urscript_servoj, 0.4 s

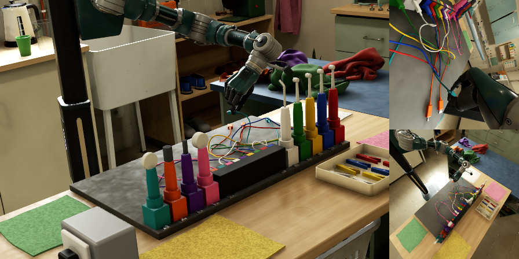R joints 63 -10 86 83 -106 -95 67, 353 -429 94, -22 33 -92, -85 -53 2, 4, tips 15 33 124, 16 59 125, 7 45 63, -10 42 56, -22 42 51. Torso joints 782. Base. Camera -345 -2150 710, 29 89 -34, 94 -34 -8
servoj([1.1032, -0.1806, 1.4996, 1.4478, -1.8576, -1.6646, 1.1716])
rq_move(245)
set_thumb([0.015, 0.033, 0.124])
set_index([0.016, 0.059, 0.125])
set_middle([0.007, 0.045, 0.063])
set_ring([-0.010, 0.042, 0.056])
set_little([-0.022, 0.042, 0.051])
set_torso([0.782])
set_base([0.000, 0.000, 0.0000])

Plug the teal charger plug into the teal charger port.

servoj([0.8683, -0.2843, 1.3182, 1.8393, -1.6170, -1.5204, 0.6892])
rq_move(255)
set_thumb([0.019, 0.059, 0.114])
set_index([0.020, 0.035, 0.114])
set_ring([-0.010, 0.042, 0.057])
set_base([0.000, 0.000, -0.0001])
